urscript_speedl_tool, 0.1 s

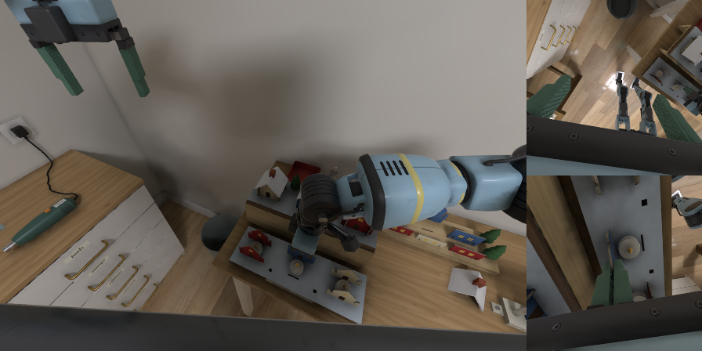R 103 517 238, -1 100 1, -42 1 -91, 2. L -266 154 356, 0 100 0, 100 0 -5, 110. Base. Camera 1415, 0 72 69, 100 0 0

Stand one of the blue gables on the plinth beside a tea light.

speedl(in_tool([-0.009, -0.009, 0.008, 0.00, 0.00, 0.00]), a=5) # right
rq_move(254) # right
speedl(in_tool([0.000, 0.000, 0.000, 0.00, 0.00, 0.00]), a=5) # left
rq_move(0) # left
set_base([0.000, 0.000, 0.00])
